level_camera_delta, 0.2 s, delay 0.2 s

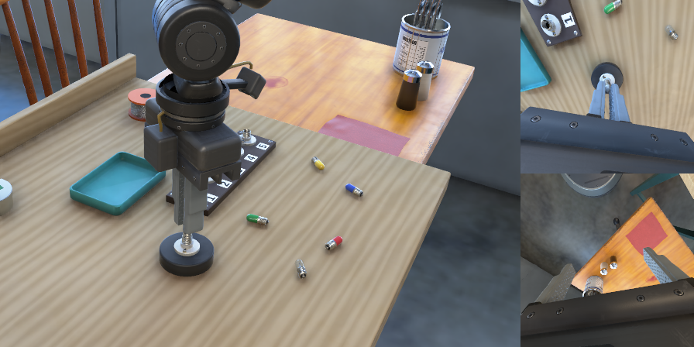R 426 239 1059, 0 100 0, -86 0 -50, 110. L -39 428 577, 0 100 0, 58 0 -81, 8. Camera 486, 5 54 84, 100 -9 0

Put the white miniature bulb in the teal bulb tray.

R500500500 L500502500500453500497
